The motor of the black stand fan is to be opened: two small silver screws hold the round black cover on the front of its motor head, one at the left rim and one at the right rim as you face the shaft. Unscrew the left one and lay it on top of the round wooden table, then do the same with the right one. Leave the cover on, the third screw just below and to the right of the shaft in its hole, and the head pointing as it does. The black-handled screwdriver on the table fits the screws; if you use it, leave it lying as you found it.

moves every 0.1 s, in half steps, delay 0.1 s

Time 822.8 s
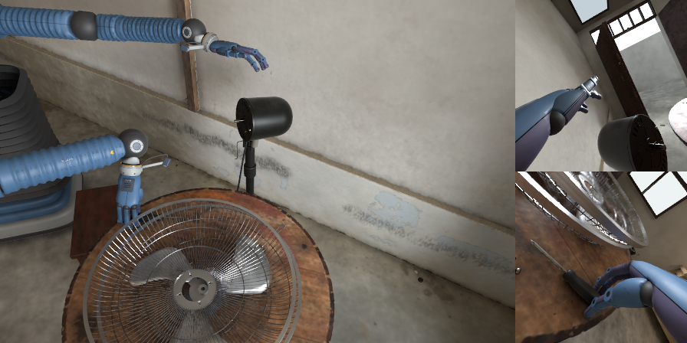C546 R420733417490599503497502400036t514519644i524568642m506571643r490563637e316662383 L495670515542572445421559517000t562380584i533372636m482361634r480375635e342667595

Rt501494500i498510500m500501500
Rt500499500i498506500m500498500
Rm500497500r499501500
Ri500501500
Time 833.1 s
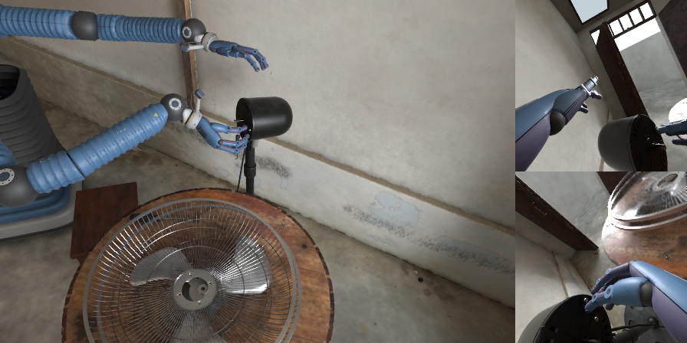C546 R501696477589523540525549416021t517530644i524561642m506571642r488548625e347690410 L495670515542572445421559517000t562380584i533372636m482361634r480375635e342667595

R502494504
R502494504r500498499
R503494503i500499500r500498499
R503492503r500498499
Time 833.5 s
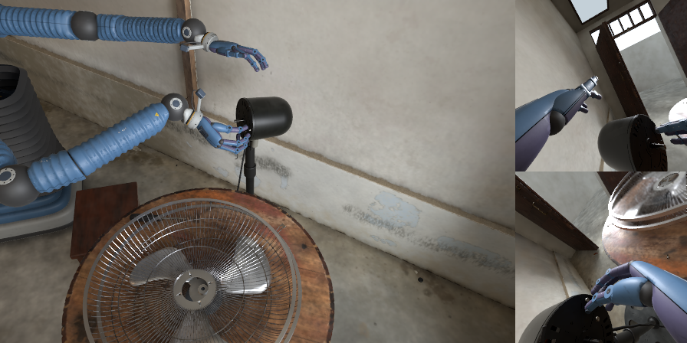C546 R501696477589524540525549416021t517530645i524560642m506571642r489546624e348691410 L495670515542572445421559517000t562380584i533372636m482361634r480375635e342667595

Rr500498499
Ri499499500r500498499
Rr500498499
Rr500498499
Ri500499500r500498499
Rr500498499
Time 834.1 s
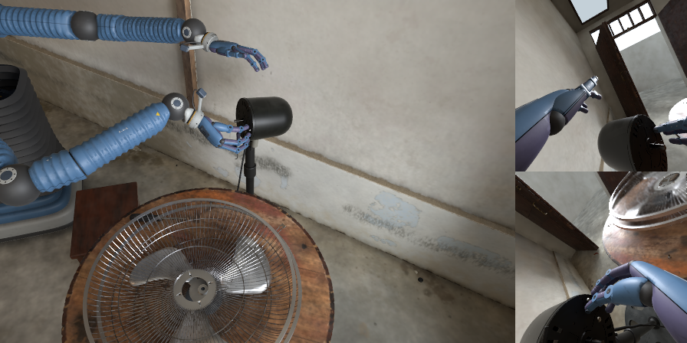C546 R502696477589523540525549416020t517530645i523559642m506571642r489542622e348691411 L495670515542572445421559517000t562380584i533372636m482361634r480375635e342667595

Rr501498499
Rt500501499r501498499
Rr500498499
Rr500498499
R501496502t500501500r500498499
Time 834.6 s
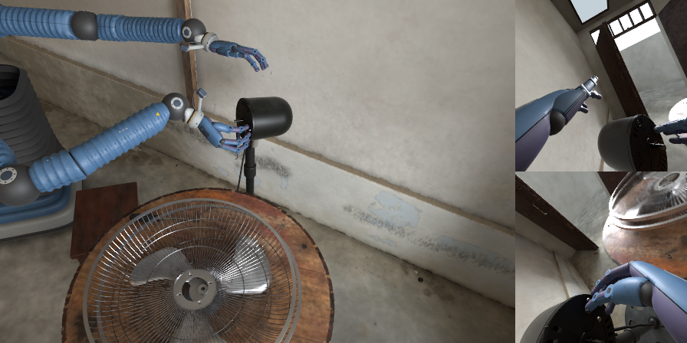C546 R502696477589523540525549416018t517532644i523558642m506571642r489539621e348691411 L495670515542572445421559517000t562380584i533372636m482361634r480375635e342667595

R503496501r501498499
Rr500498499
Rr500498499
Rr500498499
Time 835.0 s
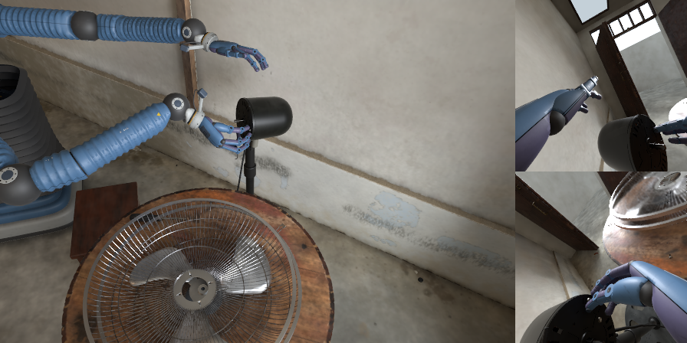C546 R503696477589524540525549416017t517532644i523558642m506571642r490537620e349691411 L495670515542572445421559517000t562380584i533372636m482361634r480375635e342667595

Rr501498499
Rr501499499
Rr501499499
Rr500498498
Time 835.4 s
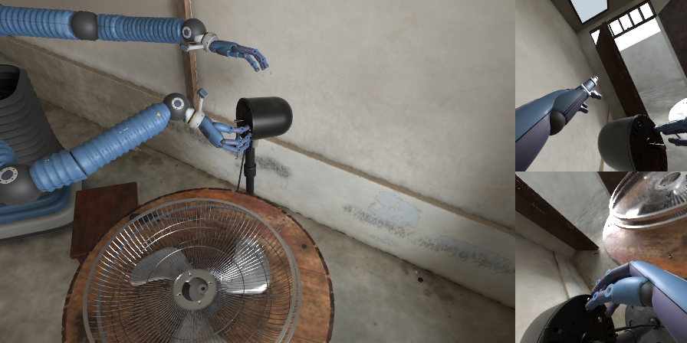C546 R502696477589523540525549416017t517532644i523558642m506571642r490535619e349691411 L495670515542572445421559517000t562380584i533372636m482361634r480375635e342667595

Rt501501500
Rr501499498
Rr500498498
hold
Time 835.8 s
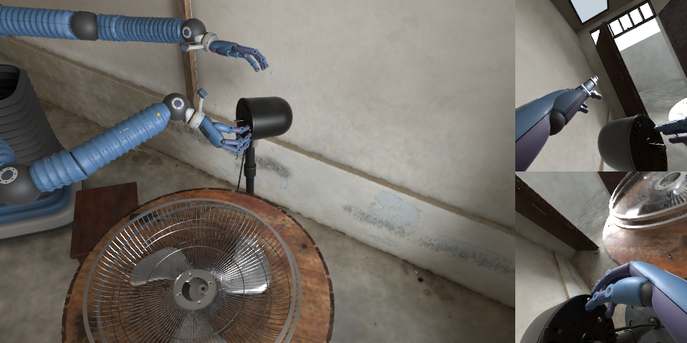C546 R502696477589523540525549416017t518532644i523558642m506571642r491533617e349691411 L495670515542572445421559517000t562380584i533372636m482361634r480375635e342667595

Rr500499498
R498494501r500499498
R498492501r500499498
hold
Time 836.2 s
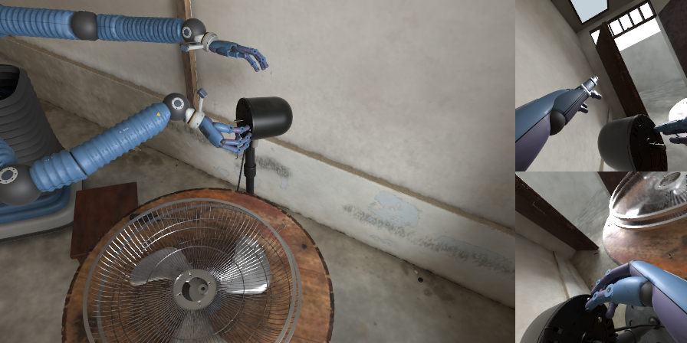C546 R502696477589524540525549416017t518532644i523558642m506571642r491531614e349691411 L495670515542572445421559517000t562380584i533372636m482361634r480375635e342667595

R498492501r500499498
Rr500499498
Rr500499498
Rr500499498
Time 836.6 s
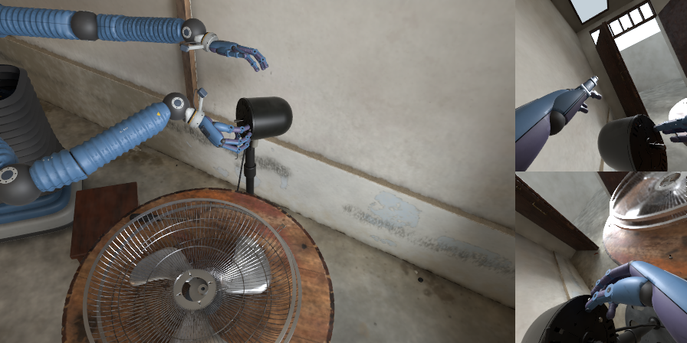C546 R503695477589523540525549416017t518532644i523558642m506571642r491530612e349690411 L495670515542572445421559517000t562380584i533372636m482361634r480375635e342667595

Rr500499498
Rr500499498
Rr500499498
Rr500499498
Rt500501500i500499500r500499498
Rt500502500r500499498
Rr500499498
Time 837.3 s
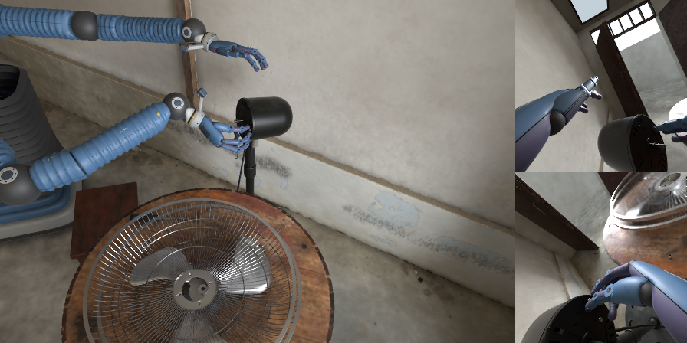C546 R503695477589523540525549416017t518532644i523558642m506571642r491528608e349691411 L495670515542572445421559517000t562380584i533372636m482361634r480375635e342667595

Ri500499500
Rr500499498
hold
Ri500499500r500499498
hold
Rr500499498
Ri500499500
Rr500499498
hold
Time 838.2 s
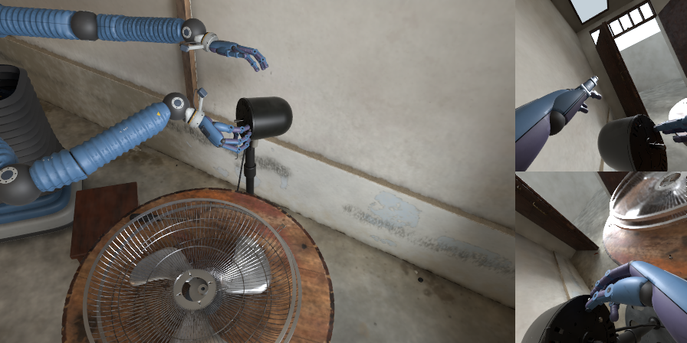C546 R503695477589523540525549416015t518533644i523555642m506571642r491525602e349691411 L495670515542572445421559517000t562380584i533372636m482361634r480375635e342667595

Ri500499500r500499498
hold
Ri500499500r500499498
Ri500499500
Rr500499498
Ri500499500
Ri500499500r500499498
hold
Ri500499500r500499498
Ri500499500
Rr500499498
Ri500499500
Rr500499498
Ri500498500
Rr500499498
Ri500498499
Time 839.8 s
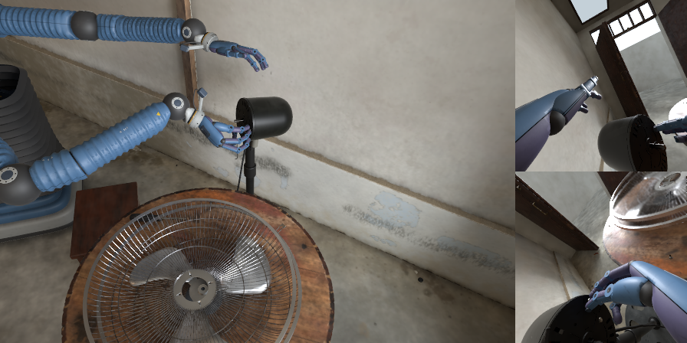C546 R503695477589523540525549416014t518533644i523552642m506571642r491521595e349691411 L495670515542572445421559517000t562380584i533372636m482361634r480375635e342667595

Ri500498499r500499498
Ri500498499
Ri500498499r500499498
R499494503
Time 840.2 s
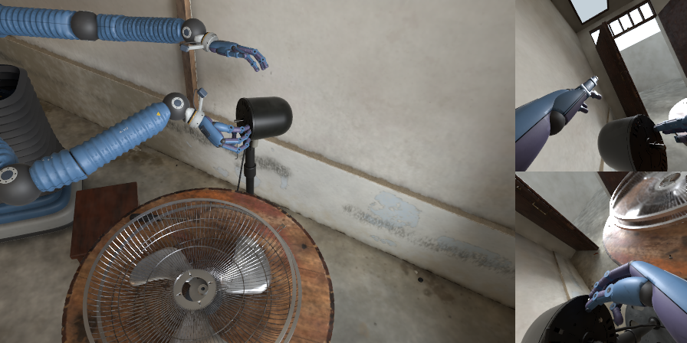C546 R503695477589523540525549416013t518533644i523551642m506571642r491520593e349691411 L495670515542572445421559517000t562380584i533372636m482361634r480375635e342667595

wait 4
R496496502
hold
hold
R496494502
hold
Rr500499498
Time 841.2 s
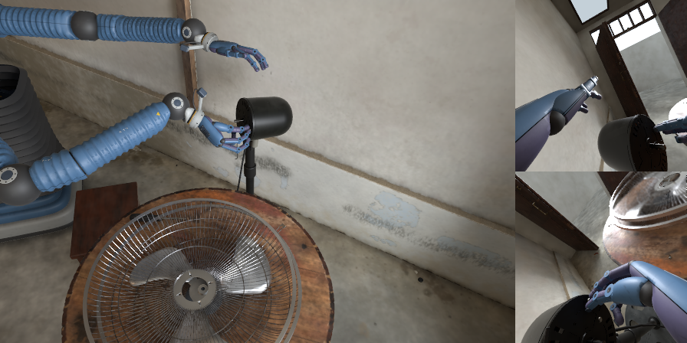C546 R502695477589523540525549416012t518533644i523550641m506571642r491520591e349691411 L495670515542572445421559517000t562380584i533372636m482361634r480375635e342667595

hold
hold
Rr500499498
hold
hold
Rr501499498
hold
hold
Rt500497500i500501500r501500498
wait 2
Rt500498500i500501500r500500498
Ri500501500
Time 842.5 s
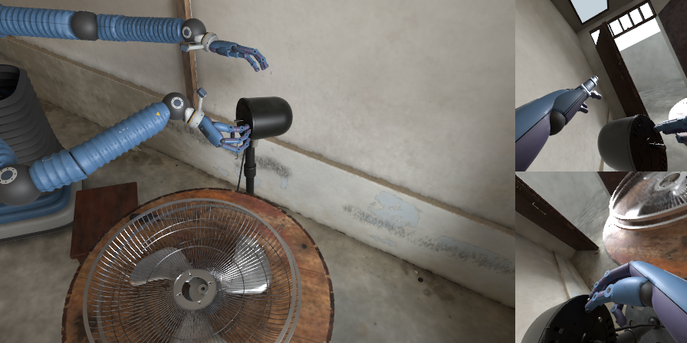C546 R502695477589523540525549416015t518530644i523551641m506571642r492518584e348691411 L495670515542572445421559517000t562380584i533372636m482361634r480375635e342667595

R496494500t500499500
Ri500501500r500500498
Ri500501500
hold
Ri500501500r500500498
Ri500502500
hold
Ri500502501r500500498
R499496503i500502501
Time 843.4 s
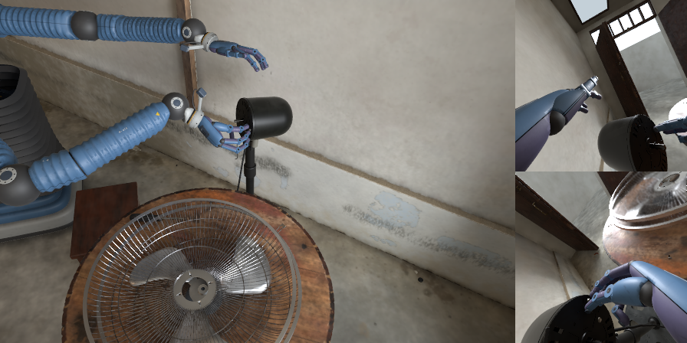C546 R502695477589523540525549416017t518530644i523554641m506571642r492518580e348691411 L495670515542572445421559517000t562380584i533372636m482361634r480375635e342667595

R501496502i500502501
R501496502r500500498
R501494502i500501500
R501494502i500501500
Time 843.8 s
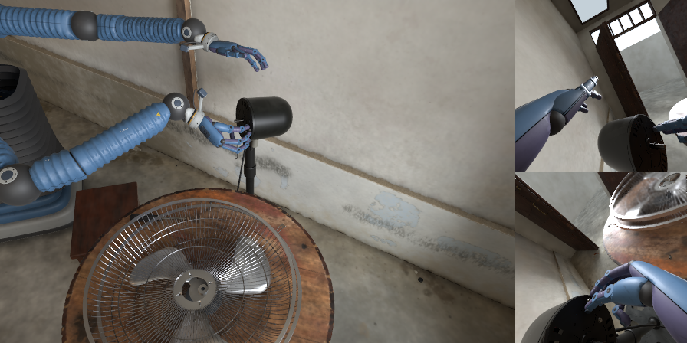C546 R502695477589524540525549416018t518530644i523556642m506571642r492518578e349691411 L495670515542572445421559517000t562380584i533372636m482361634r480375635e342667595

Ri500501500r500500498
Rt499498500i500502500
hold
Rr500500498
Rt500498500
hold
Rr500500498
hold
Rt500499500i500499500
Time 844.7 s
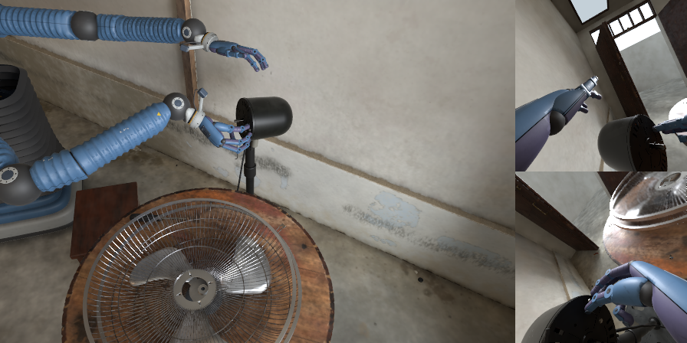C546 R503695477589523540525549416021t517529644i523558642m506571642r492518573e349691412 L495670515542572445421559517000t562380584i533372636m482361634r480375635e342667595

Rt501505500r500500499
Ri500498500r500500499
hold
Ri500498500r500500499
R498496501i500498499
Ri500498499
Ri500498499
hold
Ri500499500
Ri500499500
Ri500499500
Ri500499500
Ri500498500
Rr500501499
Ri500498499
Rt500502500i499497499
hold
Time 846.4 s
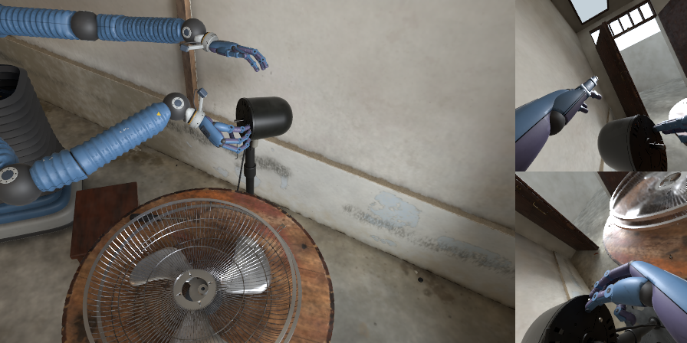C546 R503695477589523540525549416014t518532644i523550640m506571642r492519570e349691412 L495670515542572445421559517000t562380584i533372636m482361634r480375635e342667595

Rr500501499
Ri499497499
Ri500497499
hold
Ri500497499r500501499
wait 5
Rt500499500i500501500r500501499
hold
Rt500501500
Ri500501500
Rr500501499
Ri500501500
Ri500501500
hold
Ri500501500r500501499
Ri500501500
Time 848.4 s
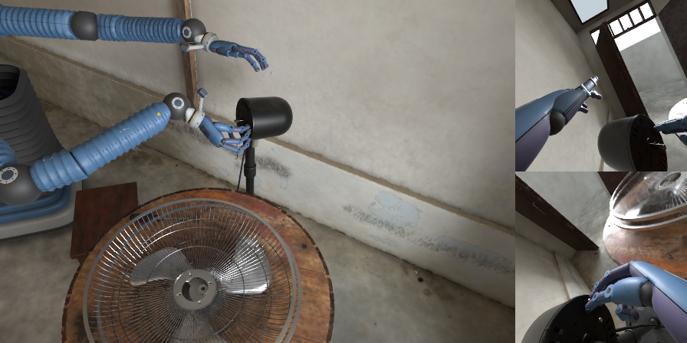C546 R503695477589523540525549416014t517531644i523550639m506571642r492523565e349691412 L495670515542572445421559517000t562380584i533372636m482361634r480375635e342667595

Ri500501500
Ri500501500
Ri500501500r500501499
Ri500501500
Ri500501500
Ri500501500
Ri500501500
Ri500501500
Ri500501500
Ri500501500
Ri500501500
Ri500501500
Ri500501500
R497494503i500501500
Ri500501500
R498492505i500501500
R498492505i500501500
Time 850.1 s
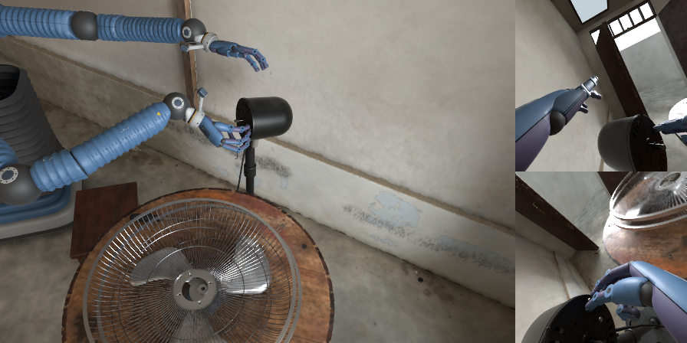C546 R503695477589524540525549416016t517532644i523555639m506571642r492524564e349691412 L495670515542572445421559517000t562380584i533372636m482361634r480375635e342667595

R498492505i500502500
R498494505t500499500
R498494505
Rt500498500
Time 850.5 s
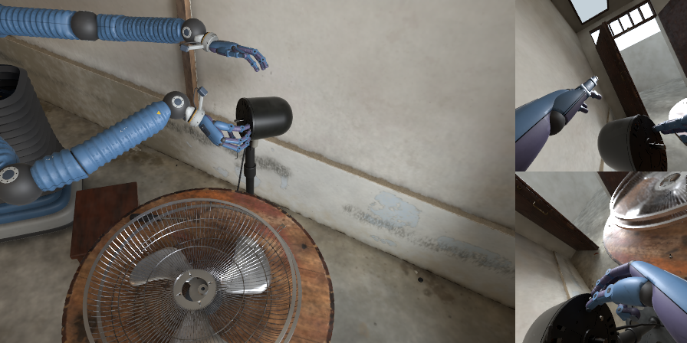C546 R503695478589524540525549416015t517533644i523556639m506571642r492524564e349691412 L495670515542572445421559517000t562380584i533372636m482361634r480375635e342667595

Rt500497500
Rt500496500
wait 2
R498494501500496500500
R500496500502490499500
R499496498504488498500
